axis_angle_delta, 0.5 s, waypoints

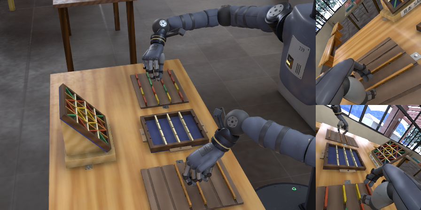R 540 -319 96, 0 34 -94, 57 77 28, 23, tips 15 28 124, 24 66 125, 6 67 125, -10 40 66, -22 39 59. L 538 266 49, 0 0 -100, -100 -5 0, 24, tips 15 -27 124, 23 -66 126, 7 -66 125, -10 -40 66, -22 -39 59. Base. Camera 832 1222 929, -16 -84 -53, -98 20 -3

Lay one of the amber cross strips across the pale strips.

right position: 0.0 0.0 0.0; gripper: 2.4; thumb: 0.0 0.0 0.0; index: 0.0 0.0 0.0; middle: 0.0 0.0 0.0; little: 0.0 0.0 0.0
left position: 0.0 -0.1 -1.3; rotation: 0.72 0.21 0.66 0.5; gripper: 1.5; thumb: 0.0 -0.4 0.0; index: 0.0 0.6 -0.1; middle: 0.0 0.4 0.0; ring: -0.1 0.0 0.0; little: 0.0 0.0 0.0
base: 0.0 0.0 0.0
